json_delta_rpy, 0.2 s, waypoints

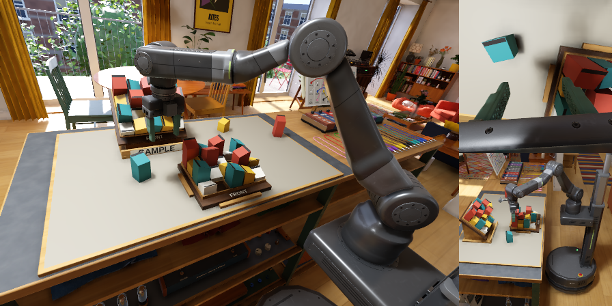R 546 461 182, 0 0 -100, 24 -97 0, 72. Base. Camera -74 625 515, 71 -48 -51, -48 -87 14

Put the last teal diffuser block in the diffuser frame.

{"arm": {"position": {"x": 11.6, "y": 39.8, "z": -19.4}, "rotation": {"roll": -0.1, "pitch": 0.1, "yaw": 3.5}}, "base": {"forward": 0.0, "left": -0.1, "turn_left": 0.0}}
